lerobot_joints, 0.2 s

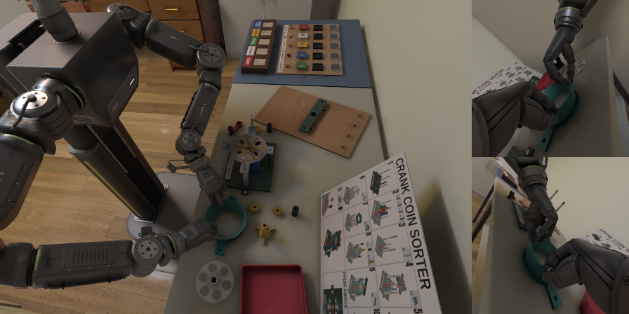R joints 76 86 -112 107 162 -18 -98, 435 -317 858, 23 25 -94, 63 70 34, 0, tips 12 33 104, 19 43 105, 2 44 105, -9 36 47, -18 35 43. L joints 69 -1 -105 91 11 -50 78, 436 -228 858, 23 -25 -94, -63 70 -34, 0, tips 12 -33 104, 19 -43 106, 4 -44 105, -8 -36 47, -18 -35 42. Torso joints 722. Base. Camera 629 -543 1556, -19 57 -80, 98 19 -10
{"right_j1.pos": 75.8, "right_j2.pos": 85.9, "right_j3.pos": -111.8, "right_j4.pos": 107.4, "right_j5.pos": 162.4, "right_j6.pos": -18.4, "right_j7.pos": -98.4, "right_grip.pos": 0, "right_thumb_x.pos": 11.6, "right_thumb_y.pos": 32.8, "right_thumb_z.pos": 103.8, "right_index_x.pos": 19.3, "right_index_y.pos": 43.0, "right_index_z.pos": 104.7, "right_middle_x.pos": 2.4, "right_middle_y.pos": 43.8, "right_middle_z.pos": 105.2, "right_ring_x.pos": -8.9, "right_ring_y.pos": 35.8, "right_ring_z.pos": 46.8, "right_little_x.pos": -18.2, "right_little_y.pos": 34.7, "right_little_z.pos": 43.0, "left_j1.pos": 69.5, "left_j2.pos": -1.3, "left_j3.pos": -104.9, "left_j4.pos": 91.4, "left_j5.pos": 11.0, "left_j6.pos": -49.8, "left_j7.pos": 78.5, "left_grip.pos": 0, "left_thumb_x.pos": 12.2, "left_thumb_y.pos": -32.7, "left_thumb_z.pos": 104.3, "left_index_x.pos": 19.2, "left_index_y.pos": -42.9, "left_index_z.pos": 105.8, "left_middle_x.pos": 3.8, "left_middle_y.pos": -44.3, "left_middle_z.pos": 104.8, "left_ring_x.pos": -8.1, "left_ring_y.pos": -35.6, "left_ring_z.pos": 46.8, "left_little_x.pos": -18.3, "left_little_y.pos": -35.0, "left_little_z.pos": 42.4, "t1.pos": 721.9, "forward.pos": 0.0, "left.pos": 0.0, "turn_left.pos": 0.0}

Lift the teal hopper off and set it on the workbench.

{"right_j1.pos": 75.9, "right_j2.pos": 85.8, "right_j3.pos": -111.9, "right_j4.pos": 107.3, "right_j5.pos": 162.2, "right_j6.pos": -18.4, "right_j7.pos": -98.1, "right_grip.pos": 0, "right_thumb_x.pos": 11.6, "right_thumb_y.pos": 31.8, "right_thumb_z.pos": 103.8, "right_index_x.pos": 19.3, "right_index_y.pos": 44.0, "right_index_z.pos": 104.6, "right_middle_x.pos": 1.4, "right_middle_y.pos": 44.8, "right_middle_z.pos": 105.2, "right_ring_x.pos": -8.6, "right_ring_y.pos": 35.6, "right_ring_z.pos": 46.7, "right_little_x.pos": -17.7, "right_little_y.pos": 34.3, "right_little_z.pos": 43.4, "left_j1.pos": 69.5, "left_j2.pos": -1.3, "left_j3.pos": -105.0, "left_j4.pos": 91.2, "left_j5.pos": 11.2, "left_j6.pos": -49.8, "left_j7.pos": 78.4, "left_grip.pos": 0, "left_thumb_x.pos": 12.2, "left_thumb_y.pos": -31.7, "left_thumb_z.pos": 104.3, "left_index_x.pos": 21.2, "left_index_y.pos": -42.9, "left_index_z.pos": 105.8, "left_middle_x.pos": 3.7, "left_middle_y.pos": -45.3, "left_middle_z.pos": 104.8, "left_ring_x.pos": -8.1, "left_ring_y.pos": -35.3, "left_ring_z.pos": 47.0, "left_little_x.pos": -18.0, "left_little_y.pos": -35.1, "left_little_z.pos": 42.3, "t1.pos": 721.5, "forward.pos": -0.1, "left.pos": 0.1, "turn_left.pos": 0.0}
